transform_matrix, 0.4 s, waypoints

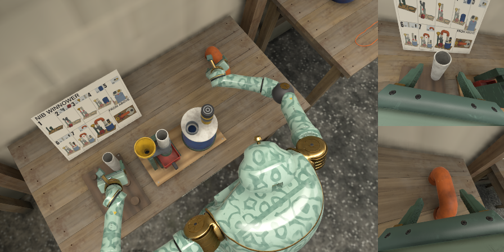R 709 -310 104, 60 -46 -65, -8 -85 53, 89. L 531 394 178, 75 -18 -64, -23 -97 1, 84. Base. Camera 111 283 1495, 27 -19 -94, -57 -82 0
right matrix: 0.798 -0.082 0.597 0.709 0.260 -0.847 -0.464 -0.310 0.544 0.525 -0.655 0.104; gripper: 0.089
left matrix: 0.624 -0.225 0.748 0.531 -0.135 -0.974 -0.181 0.394 0.770 0.012 -0.638 0.178; gripper: 0.084
base: 0.000 0.000 0.000

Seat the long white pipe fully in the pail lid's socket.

right matrix: 0.798 -0.082 0.597 0.709 0.260 -0.847 -0.464 -0.310 0.544 0.525 -0.654 0.104
left matrix: 0.622 -0.221 0.751 0.574 -0.138 -0.975 -0.174 0.385 0.771 0.004 -0.637 0.130
